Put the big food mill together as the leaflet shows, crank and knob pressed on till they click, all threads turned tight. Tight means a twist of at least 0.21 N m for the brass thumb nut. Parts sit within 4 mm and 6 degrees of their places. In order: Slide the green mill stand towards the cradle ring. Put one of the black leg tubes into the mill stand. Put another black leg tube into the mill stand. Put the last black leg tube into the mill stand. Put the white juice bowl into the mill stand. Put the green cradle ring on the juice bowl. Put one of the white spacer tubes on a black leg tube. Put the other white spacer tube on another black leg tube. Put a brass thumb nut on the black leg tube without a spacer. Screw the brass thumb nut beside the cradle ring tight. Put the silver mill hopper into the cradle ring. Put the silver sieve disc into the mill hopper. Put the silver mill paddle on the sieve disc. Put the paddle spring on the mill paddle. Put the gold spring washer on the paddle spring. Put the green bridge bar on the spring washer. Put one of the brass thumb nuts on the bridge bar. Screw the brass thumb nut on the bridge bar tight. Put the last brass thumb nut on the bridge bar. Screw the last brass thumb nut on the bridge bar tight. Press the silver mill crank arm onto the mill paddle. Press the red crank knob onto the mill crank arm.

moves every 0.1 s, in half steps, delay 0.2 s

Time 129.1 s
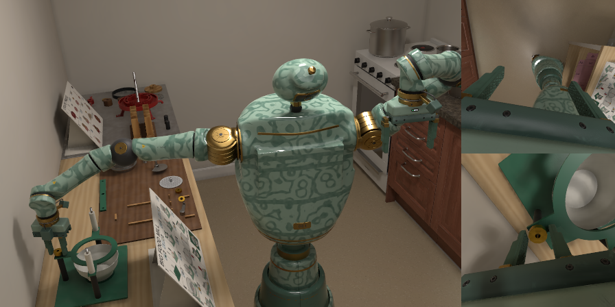C528 R333758581499600501600501502037e398679604 L601655541500600493401499490110e647623595

R499498502500400500480
R500498500500478500500
R500498500500564500500e498502506
R500498500500606500500
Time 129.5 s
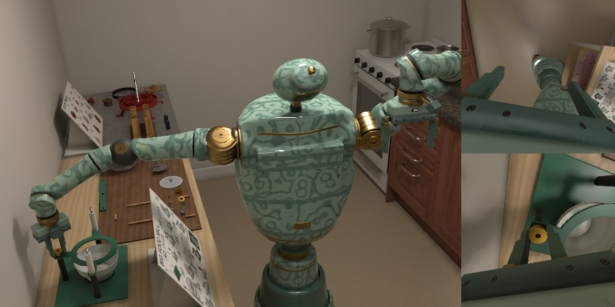C528 R333758581499600501574500568029e398678604 L601655541500600493401499490110e647623595

R500500500500614500500
R500500500500616500500
R502500501500616500500
R502500501500614500500
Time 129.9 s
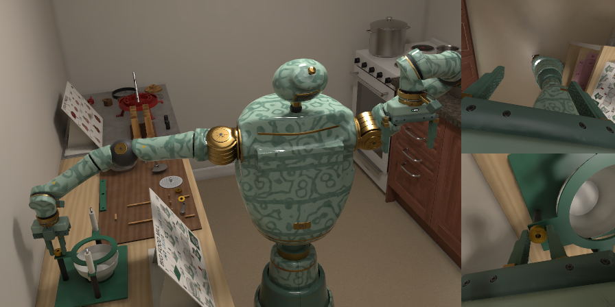C528 R333758581499600501600501500028e398679604 L601655541500600493401499490110e647623595

R502500501500614500500
R502500501500614500500
R502500501500600500510e499504502 Le500498500
R502500501500522500509
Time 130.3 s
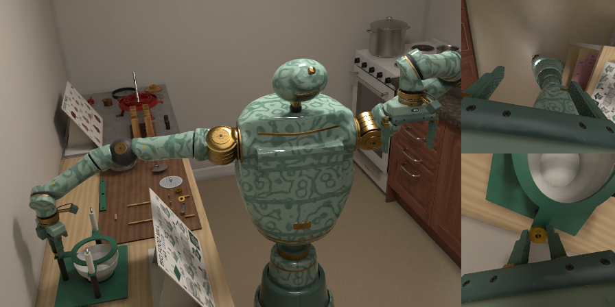C528 R333758581499600501567502426028e397678604 L601655541500600493401499490110e647623595

R500498500500438500500
R499498502502394501500
R500500500500386500500
R500500500500386500500
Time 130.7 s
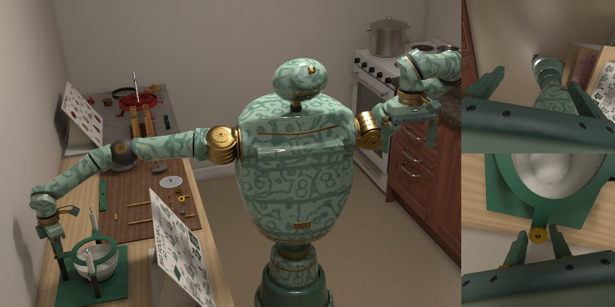C528 R333758581499600501568502427037e397678604 L601655541500600493401499490110e647623595

R500498500500384500500
R500498500500384500500
R500500500500386500500e498504506
R500500500500386500500
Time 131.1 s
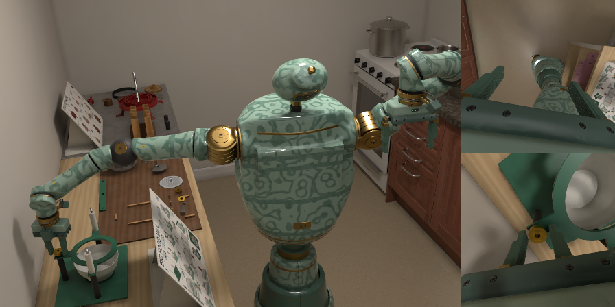C528 R333758581499600501600501502037e398678604 L601655541500600493401499490110e647623595

R500500500500400500480
R500498500500478500500
R500500500500564500500
R500500500500606500500
